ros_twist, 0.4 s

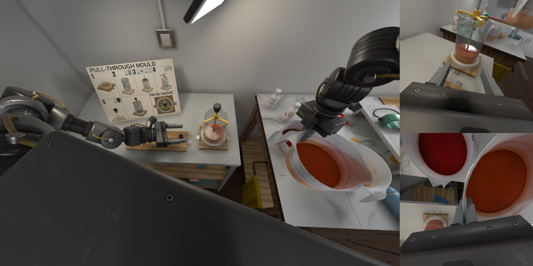R 481 -224 256, -12 -8 -99, -74 -65 14, 4. L 411 232 115, 56 -77 -31, -81 -58 0, 70. Base. Head 21 59. Camera 114 24 705, 48 19 -86, 36 -93 0

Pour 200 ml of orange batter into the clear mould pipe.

right_twist: {linear: {x: -0.082, y: -0.044, z: 0.009}, angular: {x: 0.01, y: -0.02, z: 0.85}}
right_gripper: {position: 0.000}
left_twist: {linear: {x: 0.000, y: 0.000, z: 0.000}, angular: {x: 0.00, y: 0.00, z: 0.00}}
left_gripper: {position: 0.070}
cmd_vel: {linear: {x: 0.000, y: 0.000}, angular: {z: 0.000}}
head: {pan: 0.00, tilt: 0.00}
